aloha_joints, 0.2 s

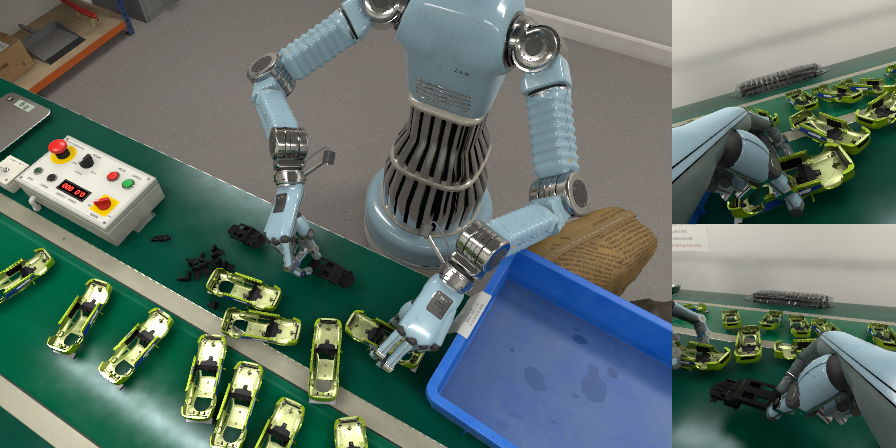R joints 62 50 -36 97 50 -49 65, 710 -44 44, -5 60 -80, 100 8 0, 0, tips 18 72 128, 17 107 127, 6 64 81, -10 64 58, -22 63 51. L joints 59 42 -16 83 44 -57 38, 776 162 35, 6 -42 -91, -100 -3 -5, 50, tips 15 -54 128, 25 -120 128, 7 -120 127, -10 -64 58, -22 -63 51. Torso joints 196. Camera 1111 257 898, -49 -29 -82, -49 87 -1
[1.025, 0.738, -0.286, 1.445, 0.770, -1.002, 0.672, 0.46, 0.015, -0.054, 0.128, 0.025, -0.120, 0.128, 0.007, -0.120, 0.127, -0.010, -0.064, 0.058, -0.022, -0.063, 0.051, 1.091, 0.880, -0.636, 1.701, 0.872, -0.848, 1.132, 0.00, 0.018, 0.072, 0.128, 0.017, 0.107, 0.127, 0.006, 0.064, 0.081, -0.010, 0.064, 0.058, -0.022, 0.063, 0.051, 0.196]

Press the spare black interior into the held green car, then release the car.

[1.024, 0.737, -0.286, 1.444, 0.770, -0.999, 0.671, 0.32, 0.016, -0.070, 0.127, 0.024, -0.108, 0.126, 0.006, -0.106, 0.125, -0.010, -0.065, 0.057, -0.021, -0.062, 0.051, 1.147, 0.887, -0.647, 1.727, 0.843, -0.934, 1.147, 0.00, 0.016, 0.077, 0.126, 0.018, 0.099, 0.125, 0.008, 0.064, 0.077, -0.010, 0.064, 0.058, -0.021, 0.063, 0.051, 0.195]
